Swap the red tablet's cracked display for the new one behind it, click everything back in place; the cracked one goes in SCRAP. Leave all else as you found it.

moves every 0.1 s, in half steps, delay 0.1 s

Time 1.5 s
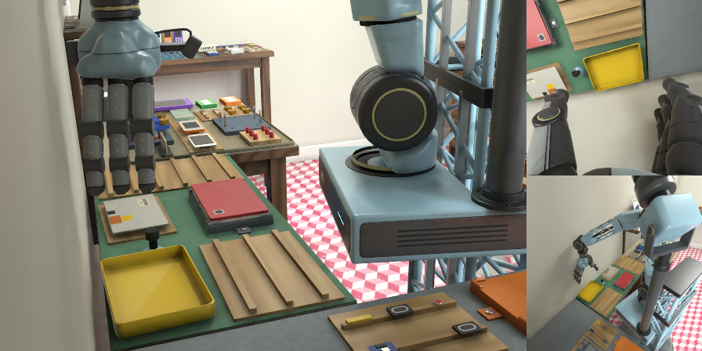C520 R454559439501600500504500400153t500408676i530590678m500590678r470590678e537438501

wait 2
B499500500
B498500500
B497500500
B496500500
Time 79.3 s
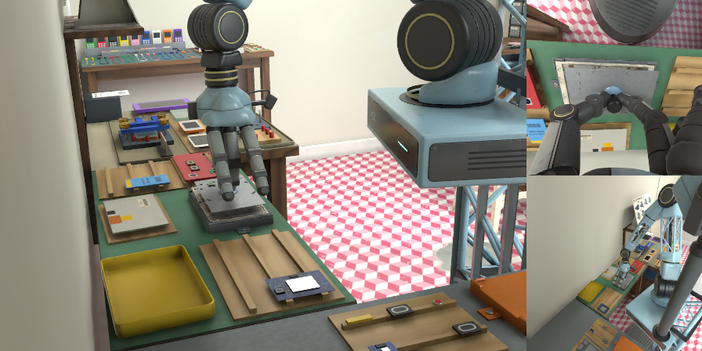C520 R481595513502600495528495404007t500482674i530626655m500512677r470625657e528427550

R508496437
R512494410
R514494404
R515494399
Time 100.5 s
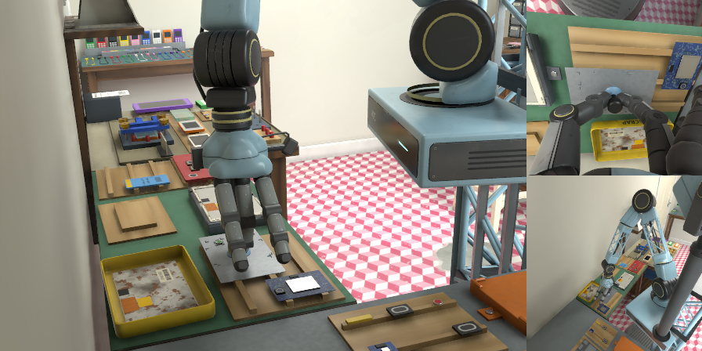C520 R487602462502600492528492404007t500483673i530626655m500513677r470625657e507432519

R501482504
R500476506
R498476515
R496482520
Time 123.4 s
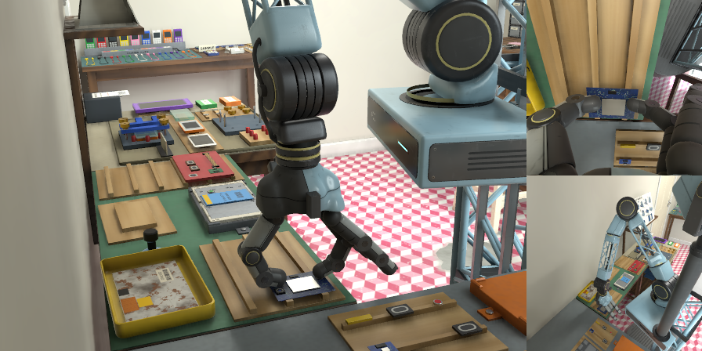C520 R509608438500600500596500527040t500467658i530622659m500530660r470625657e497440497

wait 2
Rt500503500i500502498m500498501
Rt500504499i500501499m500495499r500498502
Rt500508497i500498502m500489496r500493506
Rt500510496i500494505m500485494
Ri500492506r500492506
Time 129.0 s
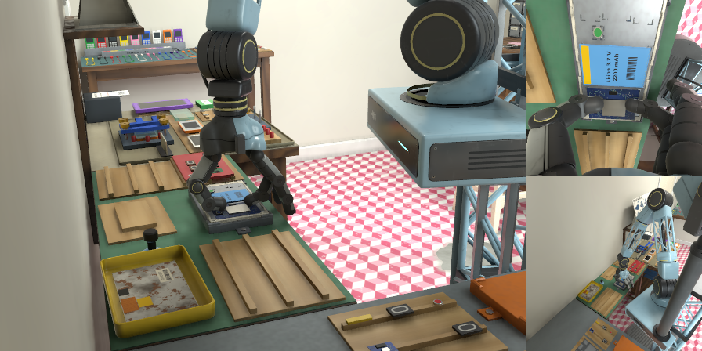C520 R484606504500600500596500528033t500471656i530595676m500527658r470595676e514433545

R502532499
hold
hold
R500520500
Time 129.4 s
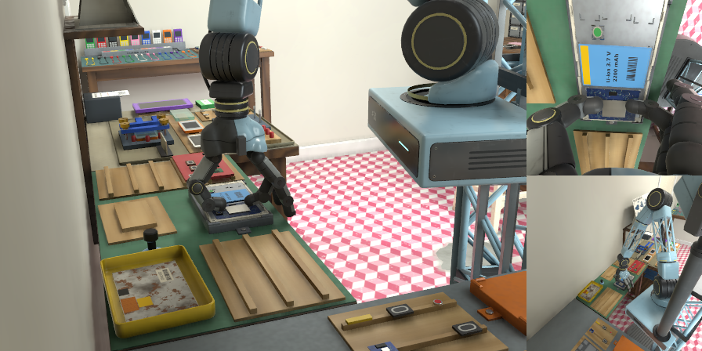C520 R484607504499600500596501528034t500471655i530595676m500528656r470595676e513433544

R500512500t500512498m500481496
R500504500t500513498
R500496500
R500496500i500499501m500481493
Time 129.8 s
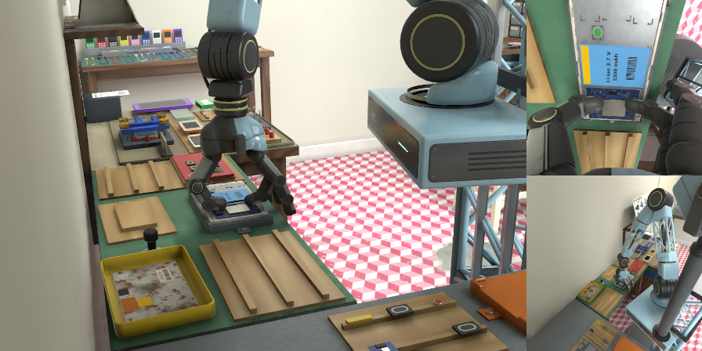C520 R484606504500600500596501528033t500471657i530595676m500527658r470595676e515433544

R500496500t500512495m500480492
Rm500480491
hold
R500498500
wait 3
R500496500
hold
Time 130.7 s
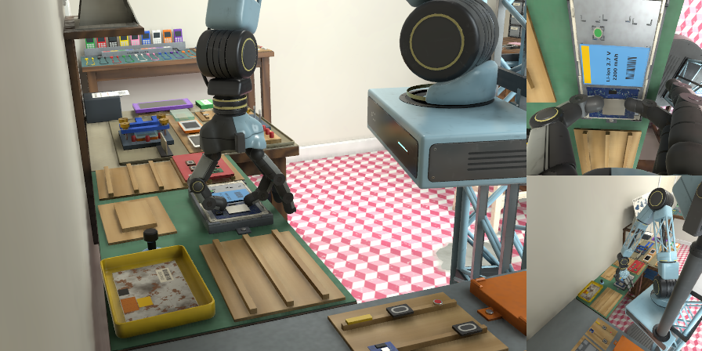C520 R484605504500600500596500528032t500472659i530595677m500526660r470595676e515432545

hold
R500498500t500510495m500485492
R500500500t500503499m500495498
Rt500499500m500501500
R500498500
R500494500t500498500
R501486502t500497500i500504498m500502500r500504498
R499468504i500516491r500515492
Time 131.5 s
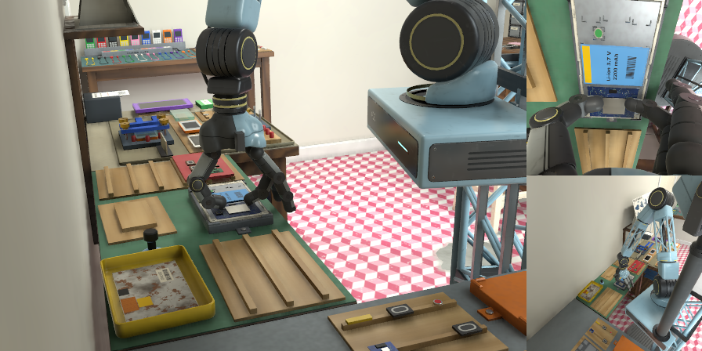C520 R484605504500600500596500529033t500471659i530595677m500527660r470595676e516432545

R498454513i500523486r500520488
R491458545t500500499i500522486r500520488e558478526
R482472577i500514490r500516489
R474488600i500509493r500510492
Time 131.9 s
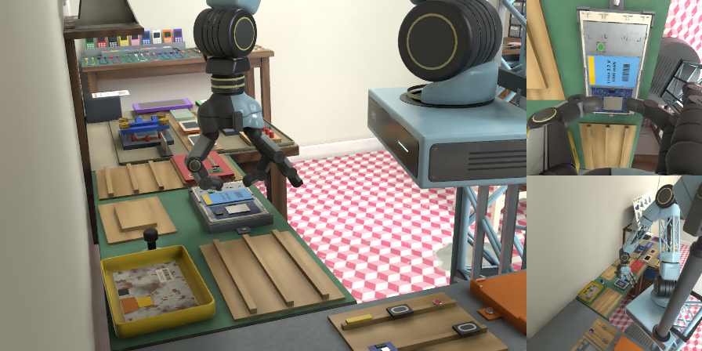C520 R483596510500600500596500528036t500469658i530618663m500528660r470617664e525428548

R474496611r500505495
R474500613i500503497r500503497
R474500613i500501499
R474500611i500501499
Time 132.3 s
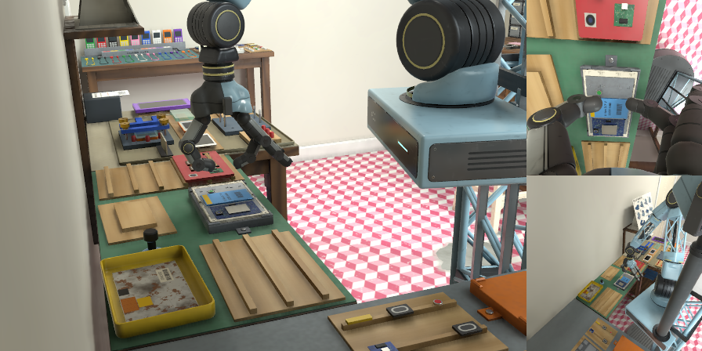C520 R478595533500600499596500529036t500469658i530623659m500528660r470620661e534430562

R474502611i500504496
R477506601i500504497r500505496e527532567
R479512588e527544580
R487522559i500502498r500503497e517550574
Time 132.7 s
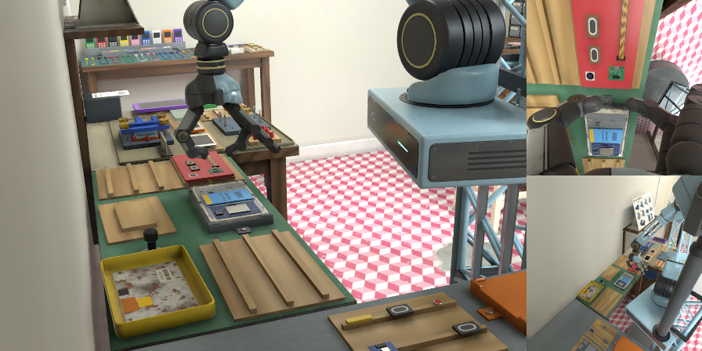C520 R473596555501600499596500529036t500469658i530624658m500528660r470623658e540435576

R492532528e501548558
R495526506e494530533
Re495510510
hold
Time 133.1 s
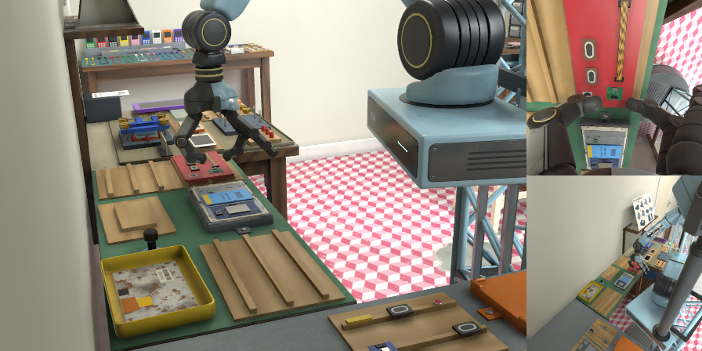C520 R471601561500600499596500529036t500469658i530625656m500528660r470625657e542445589

R501500497
hold
hold
hold
R500506500500502500500t500503500m500497499
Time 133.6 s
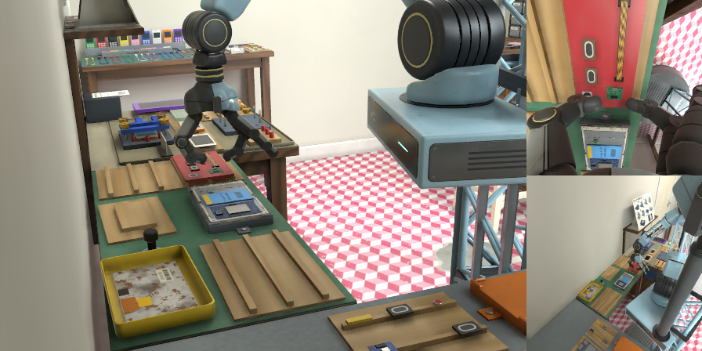C520 R471601560500600500596500528036t500469658i530625656m500528660r470625657e542445588

R501514502t500506500m500493499
R501516502t500509500m500490500
R502514499t500509500m500495500
R501512497t500502500m500495500
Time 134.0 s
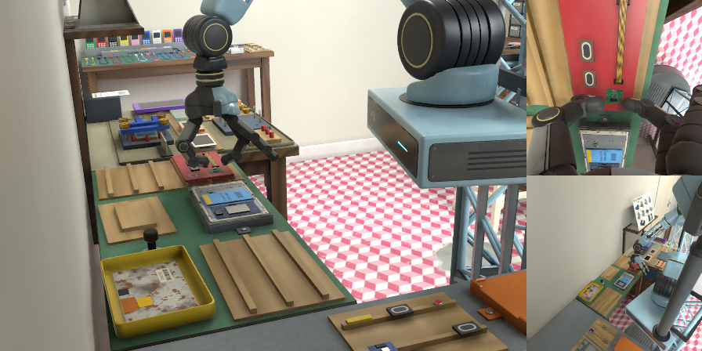C520 R471604561500600500596500528023t500475658i530625656m500521660r470625657e540446589

R500512500t500501500m500497500
R500508500t500501500
R500506500t500503500
R500506500t500502499i500498502m500495498r500498501
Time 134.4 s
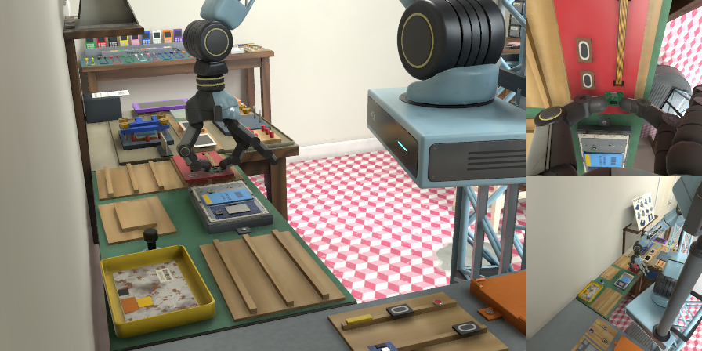C520 R471606561500600500596500528017t500478658i530625656m500518660r470625657e538447590

Rt500501500i500499500m500499500r500500501
R500502500t500501499i500499501m500497499
Rt500501500i500501499m500502501
R500502500500502500500r500501500
Rt500501501m500503501
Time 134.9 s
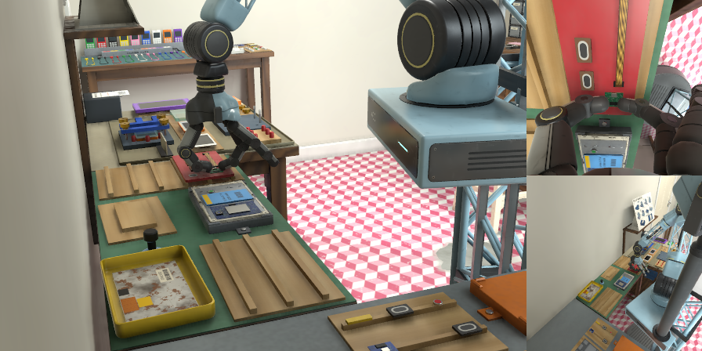C520 R471607561500600500596500528013t500480657i530624657m500515659r470624657e538447590

hold
hold
Rt500503501m500497501
Rt500505501m500496501
hold
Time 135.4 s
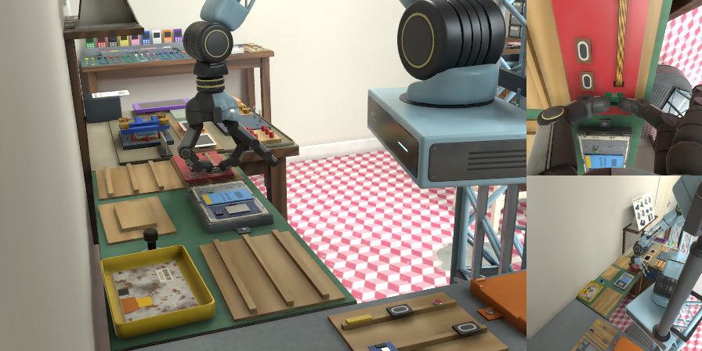C520 R471607561500600500596500527011t500482658i530625657m500516660r470625657e538447590

Rt500504500m500495500
Rt500499500m500499500
Rt500500499i500498502m500497498r500498501
Rt500502498i500493506m500494497r500495504
Rt500504497m500493496r500493506
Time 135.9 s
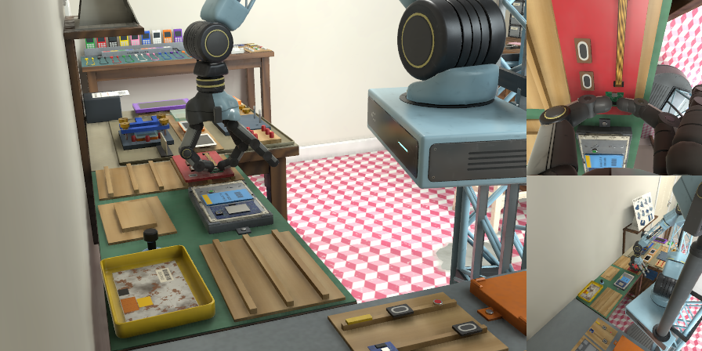C520 R471607561500600500596500527007t500484658i530624657m500514660r470623658e538447590

R500500500t500504498i500492506r500492506
R500496500i500492506r500492506
R499490498i500492506m500492497r500492506
R499484498i500492505r500492505
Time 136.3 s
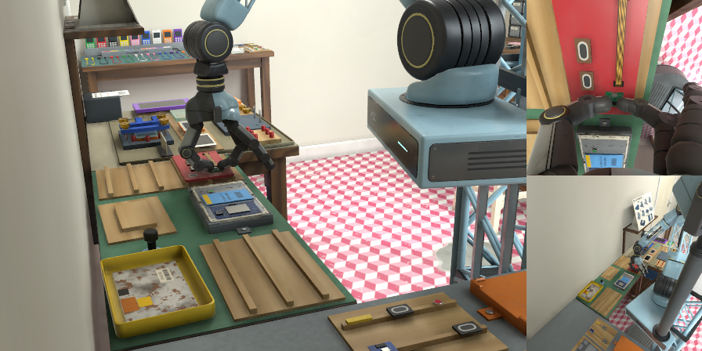C520 R471606561500600500596500527007t500484658i530614665m500514660r470614665e538447589

R500480500i500492505r500492505
R501478502i500492505r500492505
R502482499i500492505m500493496r500492505
Ri500492505r500492505
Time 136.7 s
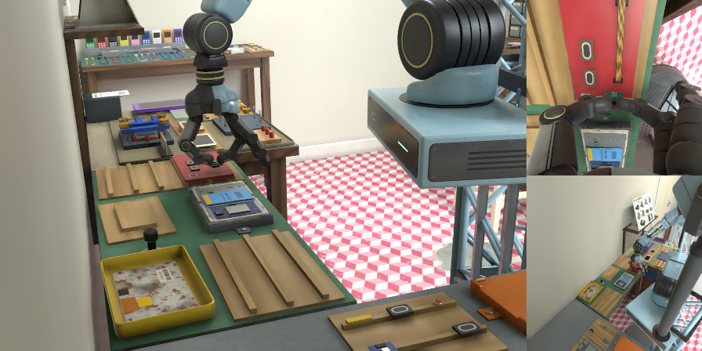C520 R471602561500600500596500527006t500484658i530605671m500513660r470605671e541445588

R500498500i500494503r500492504
hold
hold
R502490485i500497501r500497501
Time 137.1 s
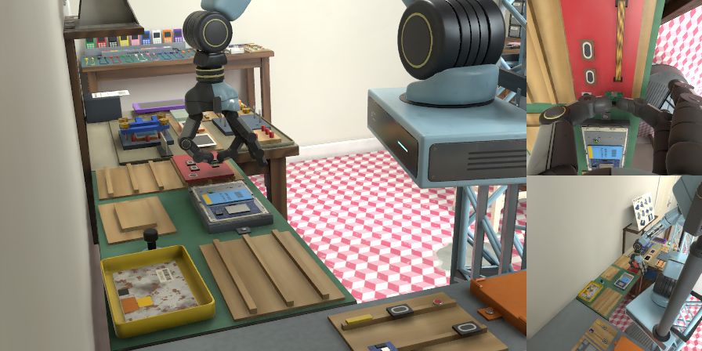C520 R471601561500600500596500527006t500484658i530598675m500513660r470597675e541444588

R505474461e504480480
R510472430e495472464
R514484404500498500500e475474453
R513502400e458482452
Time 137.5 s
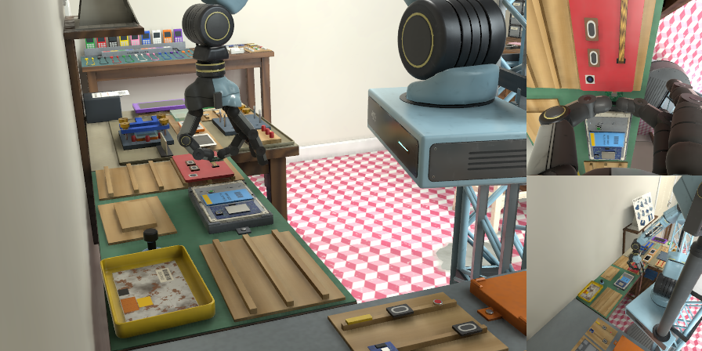C520 R473597551500600500596500527006t500484658i530595676m500513660r470594676e541441584

R511514409500498500500e450492461
R510526436
R505536469
R501532491
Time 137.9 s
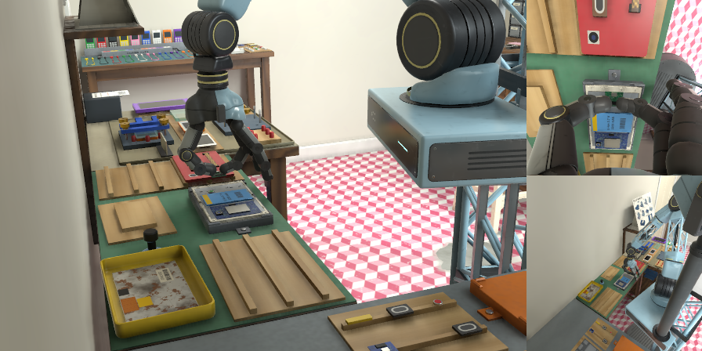C520 R475601534500600500596500528006t500484658i530595676m500513660r470594676e532438575

hold
hold
hold
hold
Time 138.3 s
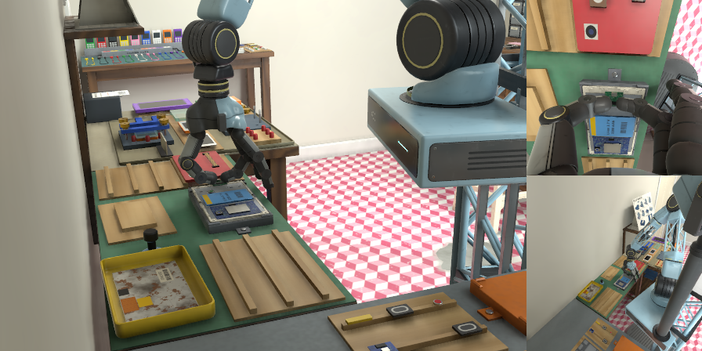C520 R475604534500600500596500528006t500484658i530595676m500513660r470594676e528440575

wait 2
R498506501
R498512501
R497512499
R499510498
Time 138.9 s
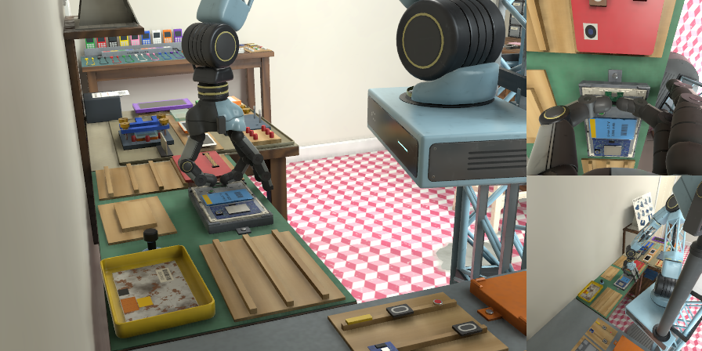C520 R475605534500600500596500528006t500484658i530595676m500513660r470594676e527441576

R500514500
R500522500
R500528500
R500532500
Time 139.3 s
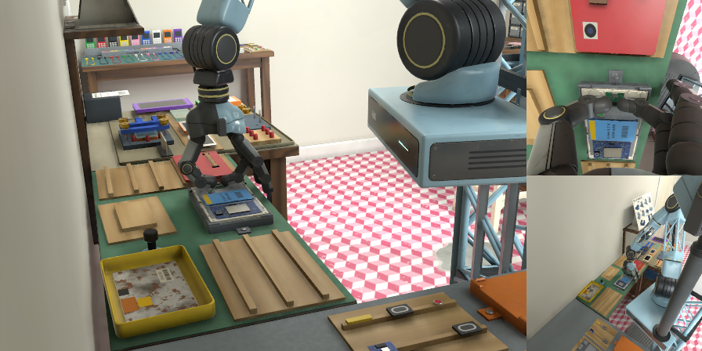C520 R475606534499600500596501528007t500484656i530595676m500515658r470594676e526442575

R500532500
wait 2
R500522500t500507499i500502499m500486497r500503499
R500512500t500510498m500481494
R500504500t500511497i500501500r500501499
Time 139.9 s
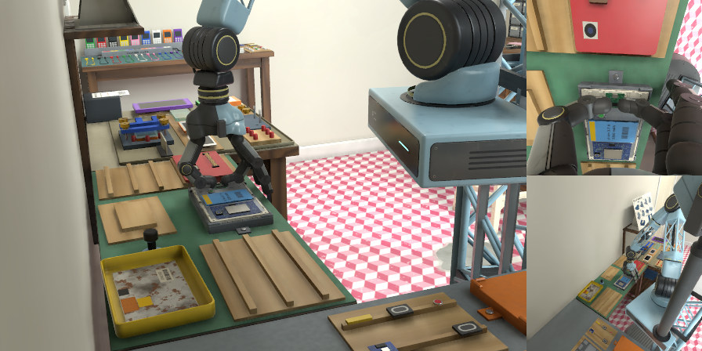C520 R474607534499600500596500528008t500484655i530595676m500515656r470595676e525442575

R500496500i500499500m500481492r500499500
R500496500m500481491
R500496500
hold
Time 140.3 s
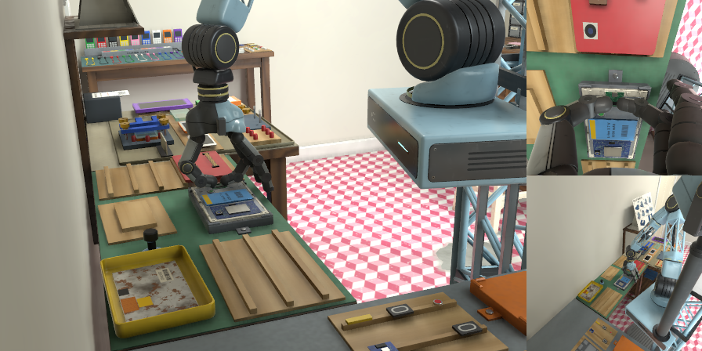C520 R475606534500600500596500528006t500485658i530595676m500514660r470596676e526442575

hold
Rt500511492i500499501m500481488r500499501
hold
Rt500509494m500485491
Rt500503498i500500499m500495497r500500499
R500500500t500499500i500501499m500501500
Rr500501499
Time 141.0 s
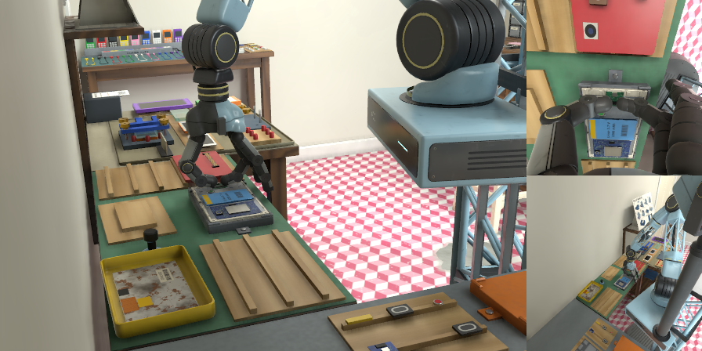C520 R475606534500600500596500528006t500485658i530594676m500514660r470594676e526441575

Rt500498500m500501500
R500496500t500498500i500502499m500502500r500503499
R500488500t500495500i500515492m500505500r500515492
R497468505t500494500i500520489m500506500r500520489
R493452517i500517490
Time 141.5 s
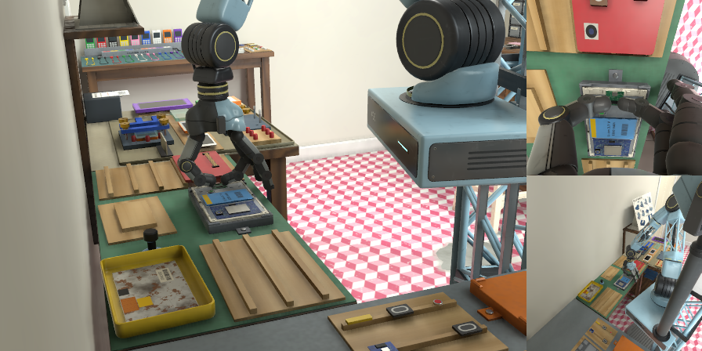C520 R474605534500600500596500528011t500482658i530598674m500516660r470599674e527441575

R477460549i500513491r500515489
R460478581i500511492r500510492e538520549
R447492600i500509493r500508493e528536563
R448498602e521540561
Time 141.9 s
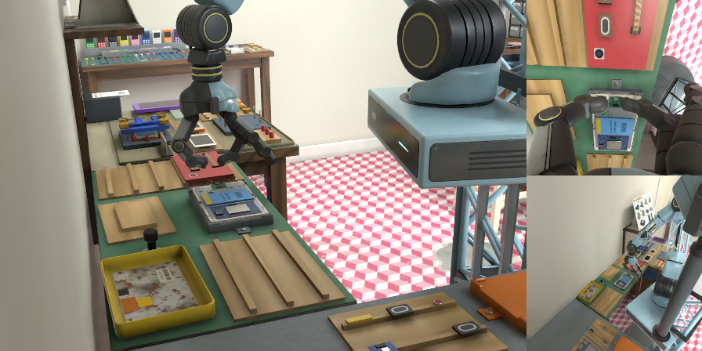C520 R470597543500600500596500528020t500478658i530619662m500521660r470620661e536439579

R453502592i500502498e517550568
R460508579i500504497r500501499e514554565
R473520556e500542542
R485526528i500502498e489526518
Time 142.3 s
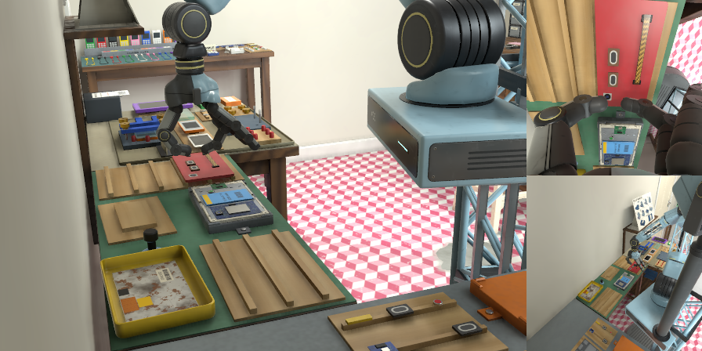C520 R460597562500600499596500528020t500477658i530622659m500521660r470624657e540450593

R494520506i500501499
R499508503
hold
hold
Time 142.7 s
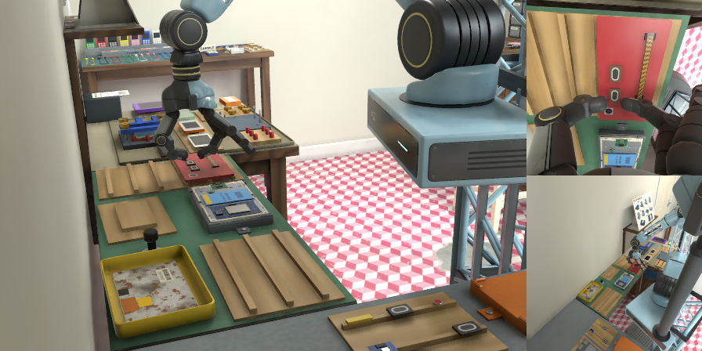C520 R458601566500600500596500528020t500477658i530625657m500521660r470624657e538454596

hold
hold
hold
R502514499
R502528499
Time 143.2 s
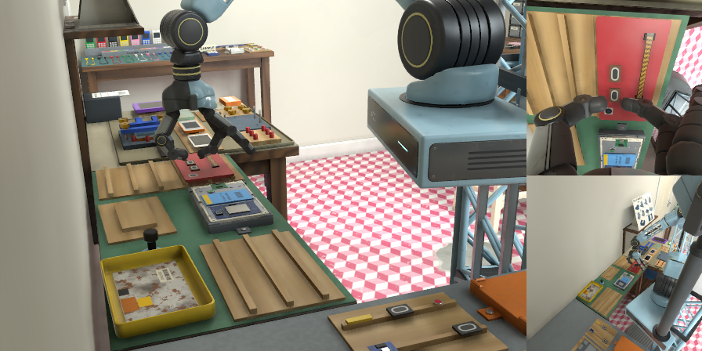C520 R459601566500600500596500528020t500477658i530625657m500521660r470624657e538453596

R502530499500502500500
R500520500
R500510500
hold
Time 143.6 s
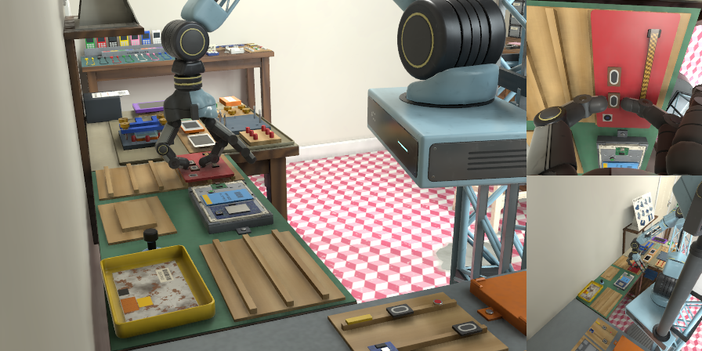C520 R459606566500600500596500527020t500477658i530625657m500521660r470624657e536456597

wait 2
Rt500504500m500496500
Rt500505500m500495500
Rm500495500
Rt500504500m500494500
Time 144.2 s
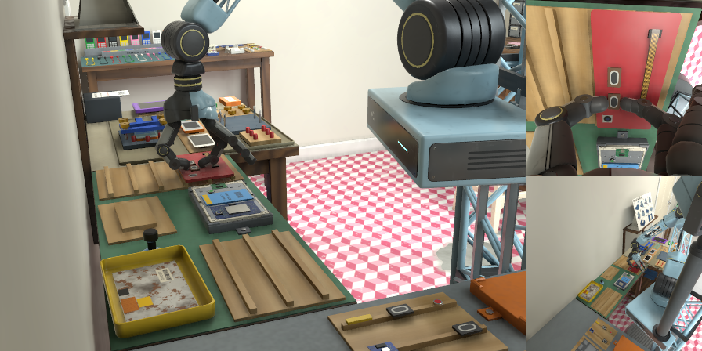C520 R459607566500600500596500527015t500480658i530625657m500518660r470624657e535456597

Rt500499499m500498499
Rt500501498i500497503m500495497r500498502
Rt500503497i500493506m500493495r500495504
Rm500494497r500493506
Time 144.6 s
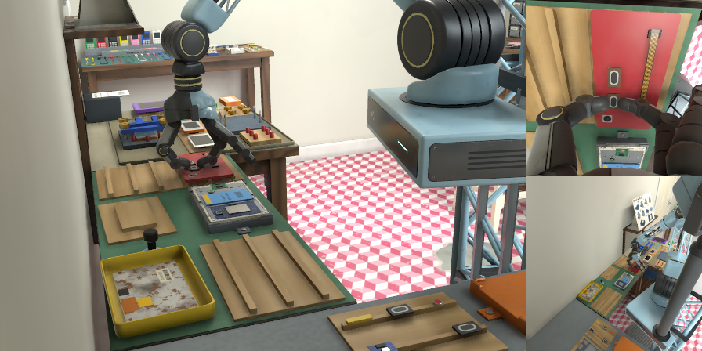C520 R459606566500600500596500527013t500480658i530624658m500516660r470623658e535456597

R500496500t500505498i500492506m500493497r500492506
R500494500i500492506r500492506
R500488500i500492506r500492506
R500484500i500492505r500492505
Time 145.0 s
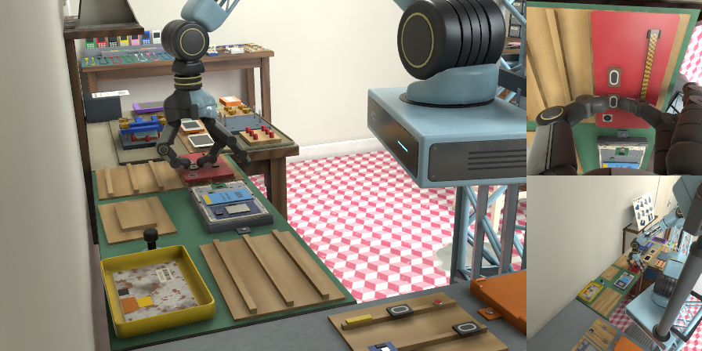C520 R459606566500600500596500527013t500480658i530614665m500516660r470614665e536456597

R500480500i500492505r500492505
R500478500i500492505r500492505
R499482498i500492505r500492504
Ri500492504r500492504
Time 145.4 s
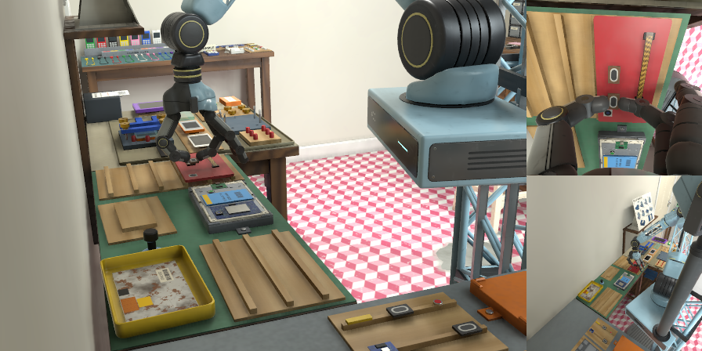C520 R459602566500600500596500527013t500480658i530605671m500516660r470605671e538453596

R500498500r500493504
hold
Ri500496502r500495503
R503490489
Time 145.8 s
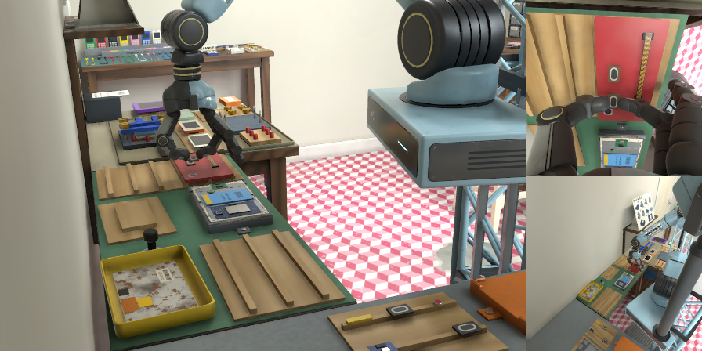C520 R459601566500600500596500527013t500480658i530598675m500516660r470598675e538453595

R509476468
R515472439
R521482414500498500500e487472464
R525496398e476478462
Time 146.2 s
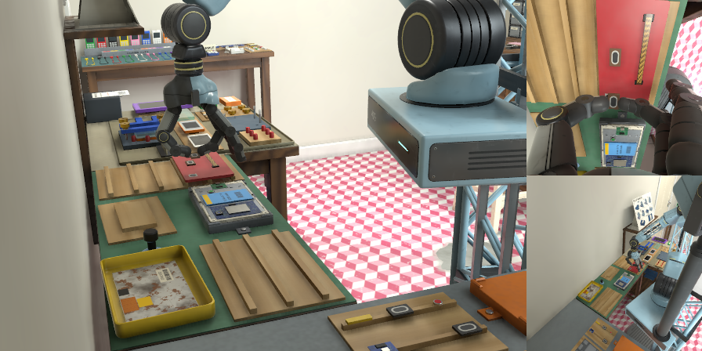C520 R461597558500600500596500527013t500480658i530595677m500516660r470595676e539449592

R528500395
R525508404
R519518421
R513530448
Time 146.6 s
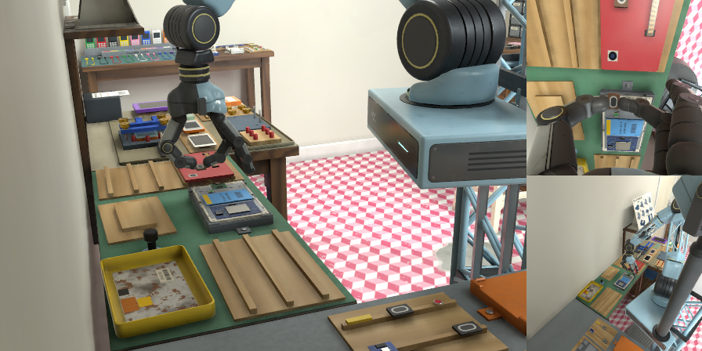C520 R466598537500600501596500528013t500480658i530595677m500516660r470595676e532444582

R505536475
R504532492
hold
hold
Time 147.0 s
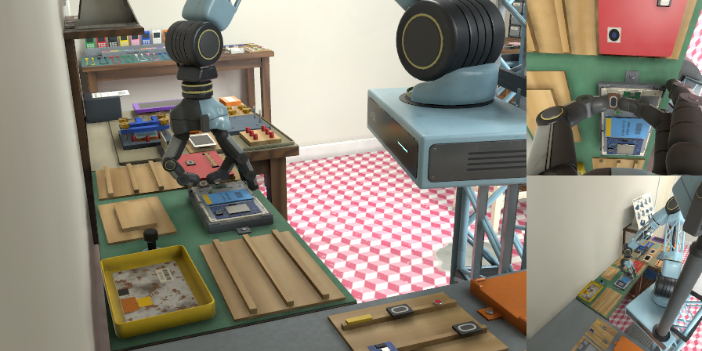C520 R467604532500600500596500528013t500480658i530595677m500516660r470595676e525446580

R498500501
hold
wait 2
R500500500
hold
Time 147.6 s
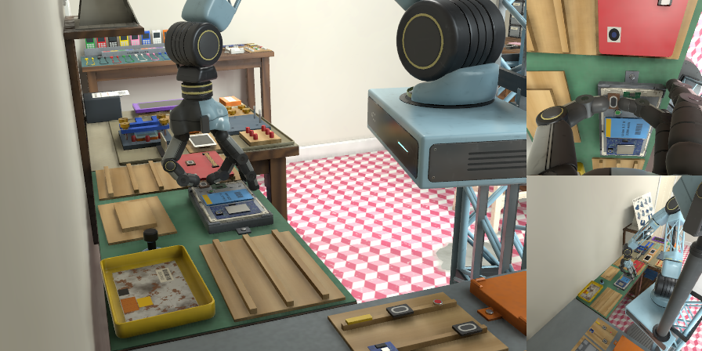C520 R467604532500600500596500528013t500480658i530595676m500516660r470596676e524446580

hold
R500506500
R500512500
hold
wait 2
